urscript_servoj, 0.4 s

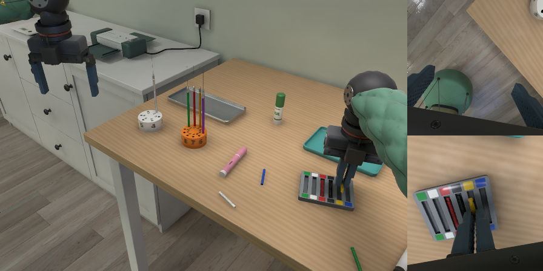R joints -29 91 33 96 92 -93 19, 621 -762 844, 0 1 -100, -20 -98 -1, 5. L joints 102 16 -84 96 -78 98 -98, 705 -137 990, 0 0 -100, 0 -100 0, 110. Torso joints 461. Camera 41 -518 1338, 82 9 -56, 10 -99 0
servoj([-0.4977, 1.5917, 0.5742, 1.6836, 1.5971, -1.6313, 0.3258]) # right
rq_move(244) # right
servoj([1.7853, 0.2706, -1.4652, 1.6685, -1.3529, 1.7069, -1.7167]) # left
rq_move(0) # left
set_torso([0.461])

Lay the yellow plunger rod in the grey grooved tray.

servoj([-0.4997, 1.5912, 0.5719, 1.6837, 1.5953, -1.6251, 0.3221]) # right
rq_move(255) # right
